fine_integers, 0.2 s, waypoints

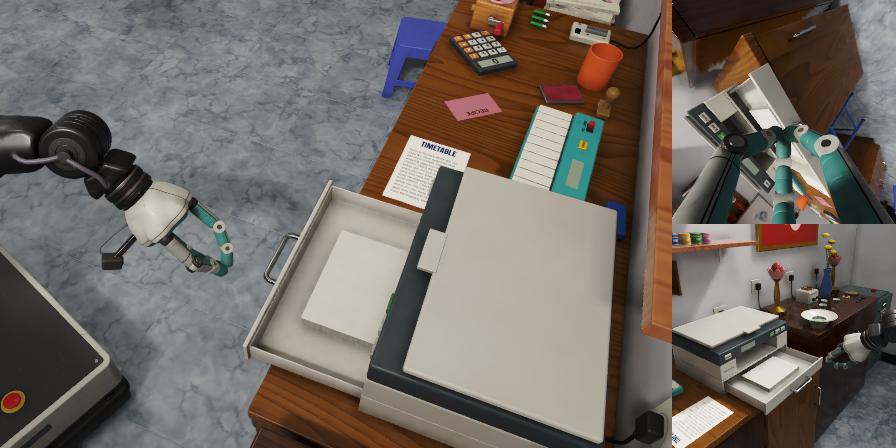R 550 387 745, 67 25 -70, -62 69 -36, 1, tips 0 -9 147, 7 4 148, -7 4 148. Camera 936 140 1410, -37 49 -79, 76 64 5
54998,38727,74467,-9924,21214,-849,75,0,-942,14664,697,358,14751,-700,358,14750

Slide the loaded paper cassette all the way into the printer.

55013,38740,71973,-9841,21044,-865,0,0,-442,14665,325,187,14699,-328,188,14699
